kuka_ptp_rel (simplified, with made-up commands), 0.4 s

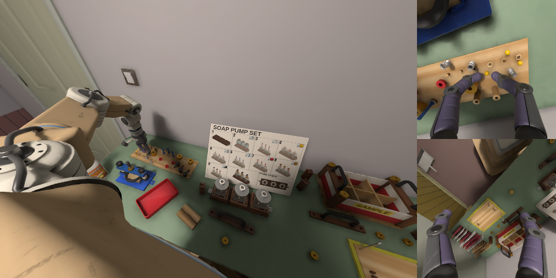R joints 157 46 -123 129 -79 44 104, 283 -314 356, 0 0 -100, 50 87 0, 126, tips 0 -74 146, 0 74 147. L joints 81 68 -119 48 -56 21 -10, 299 669 29, 0 0 -100, -4 100 0, 17, tips 0 17 146, 0 -16 147. Torso joints 465. Base. Head 38 42. Camera 90 53 622, 59 45 -67, 61 -79 0

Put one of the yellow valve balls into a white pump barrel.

L: PTP_REL {A1 -1.56, A2 -0.70, A3 0.07, A4 -1.04, A5 1.26, A6 0.74, A7 0.36}
L: GRIP(17.0)
